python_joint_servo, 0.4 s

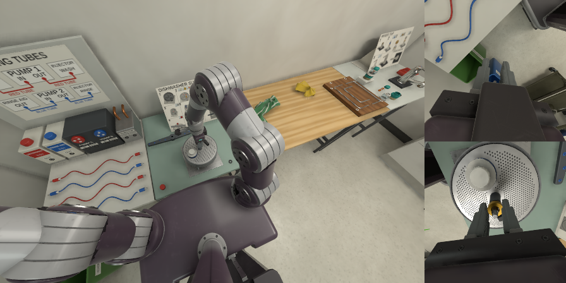R joints -16 20 33 103 0 25 105, 389 -92 1018, -1 0 -100, 100 2 -1, 26. L joints 65 8 31 107 1 35 -117, 202 486 1087, 0 -1 -100, -79 -61 1, 23. Torso joints 832. Base. Camera 4 -22 1691, 47 -18 -86, -36 -93 0
right.servo_j([-0.285, 0.342, 0.571, 1.804, 0.003, 0.430, 1.830])
right.gripper.move(0.026)
left.servo_j([1.131, 0.138, 0.539, 1.861, 0.009, 0.613, -2.048])
left.gripper.move(0.023)
torso.move(0.832)
base.move(0.000, 0.000, 0.000)

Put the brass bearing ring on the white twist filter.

right.servo_j([-0.284, 0.366, 0.585, 1.792, 0.004, 0.403, 1.828])
right.gripper.move(0.016)
